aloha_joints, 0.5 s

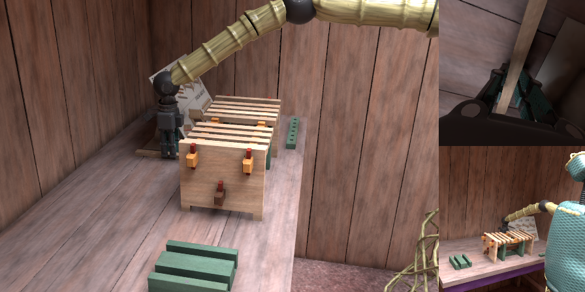R joints 96 13 34 50 -44 -57 21, 982 -210 29, -1 0 -100, -4 -100 0, 23. Torso joints 726. Base. Camera 610 1066 621, 14 -91 -40, -99 -16 0
[1.681, 0.229, 0.598, 0.866, -0.762, -1.002, 0.363, 0.21, 0.726, 0.000, 0.000, 0.000]

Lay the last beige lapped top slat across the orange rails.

[1.813, 0.261, 0.610, 0.955, -0.766, -1.069, 0.390, 0.00, 0.726, 0.000, 0.000, 0.000]
